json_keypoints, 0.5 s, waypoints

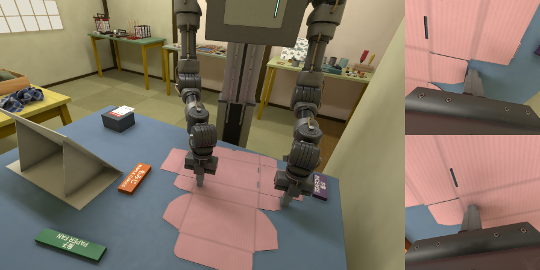R 484 -113 15, 5 0 -100, 9 100 0, 0. L 510 197 12, 4 1 -100, 9 100 1, 0. Base. Camera 1018 -50 586, -83 -10 -55, -16 99 6
{"right": {"points": [478.2, -112.9, 135.3, 482.9, -123.3, 15.4, 484.7, -103.3, 15.4]}, "left": {"points": [505.2, 195.5, 132.3, 510.6, 206.8, 12.6, 508.8, 186.9, 12.3]}, "base": [0.0, 0.0, 0.000]}

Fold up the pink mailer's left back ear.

{"right": {"points": [477.3, -113.0, 131.1, 482.0, -123.4, 11.3, 483.8, -103.4, 11.3]}, "left": {"points": [503.9, 183.4, 137.2, 509.1, 194.8, 17.5, 507.3, 174.9, 17.2]}}
